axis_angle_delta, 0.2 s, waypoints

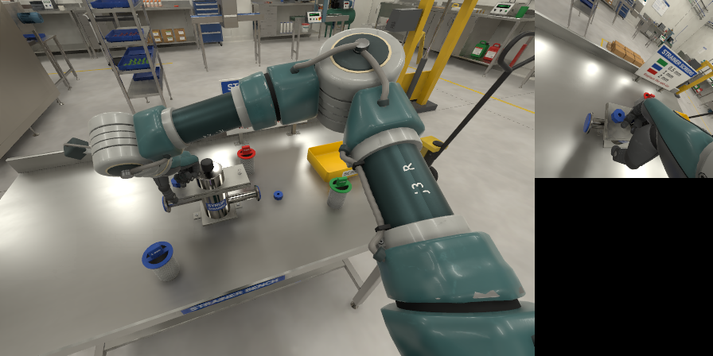R 537 57 151, 1 1 -100, 91 -41 0, 22, tips 15 19 124, 16 68 125, 6 44 74, -10 40 66, -21 39 59. Base. Camera 131 -28 517, 70 -23 -68, -31 -95 0

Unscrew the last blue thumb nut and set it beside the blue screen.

position: 2.0 0.0 -0.2; rotation: -0.23 0.80 -0.55 0.3; gripper: 2.5; index: -0.2 0.6 0.1; middle: 0.0 0.0 0.0; ring: 0.0 0.1 -0.1; little: 0.0 0.0 0.0
